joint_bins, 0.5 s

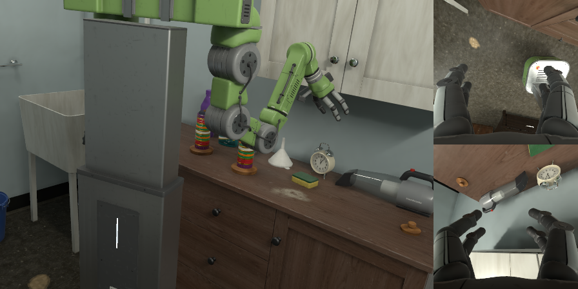R joints 24 -1 54 102 96 154 38, 477 -452 349, 42 -50 -75, 77 63 1, 80, tips 18 -49 146, 18 48 147, -18 47 146, -18 -48 146. L joints 45 -14 54 67 52 -137 97, 364 478 59, 0 0 -100, 0 -100 0, 126, tips 18 74 147, 18 -74 147, -18 -74 147, -18 74 147. Torso joints 735. Base. Camera -987 -583 646, 89 34 -31, 39 -92 9

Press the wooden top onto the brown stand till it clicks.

189 154 103 113 179 100 137 163 128 128 128 128 128 128 128 128 128 128 128 128 128 128 129 128 129 127 129 255 128 128 128 128 128 128 128 128 128 128 128 128 127 128 128 128
